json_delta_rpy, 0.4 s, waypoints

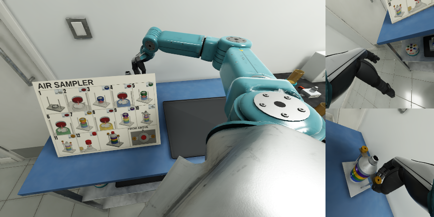R 570 -463 1000, -1 -1 -100, 99 -15 -1, 27, tips 14 26 124, 21 67 125, 5 68 125. L 364 196 892, -6 0 -100, -100 0 6, 96, tips 15 12 123, 21 -106 124, 4 -106 125. Base. Head -53 46. Camera 118 -64 1361, 42 -55 -72, -80 -61 0

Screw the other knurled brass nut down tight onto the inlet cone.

{"right": {"position": {"x": 0.0, "y": -1.3, "z": 0.8}, "rotation": {"roll": 0.5, "pitch": -0.1, "yaw": 39.7}, "thumb": {"thumb_x": -0.4, "thumb_y": 0.0, "thumb_z": 0.0}, "index": {"index_x": 0.0, "index_y": -0.4, "index_z": 0.0}, "middle": {"middle_x": 0.0, "middle_y": 0.1, "middle_z": 0.0}}, "left": {"position": {"x": 0.1, "y": 0.0, "z": -0.2}}, "base": {"forward": 0.1, "left": 0.1, "turn_left": 0.0}}
